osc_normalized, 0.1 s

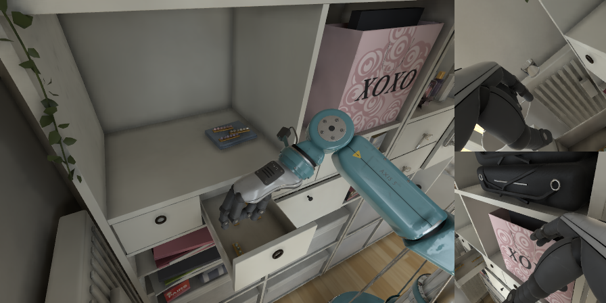R 315 -77 1540, -25 69 -68, 93 37 3, 96, tips 15 -12 123, 21 106 124, 4 106 125. L 262 609 1224, 2 26 -97, 7 -97 -25, 33, tips 15 -13 124, 15 -80 126, 6 -43 74. Camera 36 742 1580, 73 -34 -60, -43 -90 0

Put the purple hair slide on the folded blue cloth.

[0.000, 0.000, 0.000, 0.000, 0.000, 0.000, -1.00, 0.000, 0.000, 0.000, 0.000, 0.000, 0.000, 0.000, 0.000, 0.000, -0.003, 0.007, 0.034, 0.008, 0.008, -0.001, 0.29, 0.000, 0.000, 0.000, 0.000, 0.000, 0.000, 0.000, 0.000, 0.000]
